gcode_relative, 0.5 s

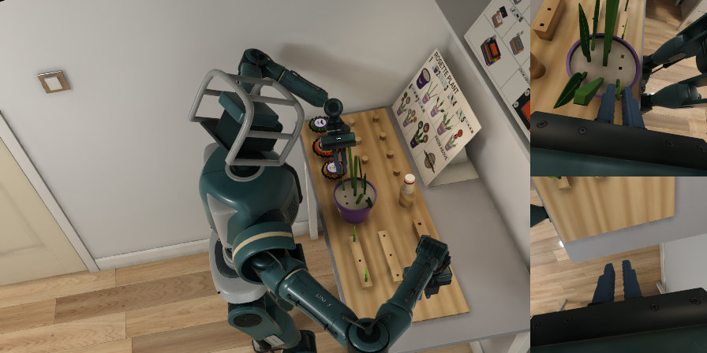R 430 -282 220, 0 0 -100, 100 -1 0, 13. L 336 240 156, -4 -72 -70, -100 5 1, 11. Base. Camera 49 -960 1609, 2 65 -76, 98 -15 -10

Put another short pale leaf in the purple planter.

T1 G91 G1 X-7.5 Y20.4 Z-4.9 A1.8 B-0.1 C0.0 S17.2
T2 G91 G1 X0.4 Y15.6 Z14.1 A0.0 B0.0 C0.0 S13.0
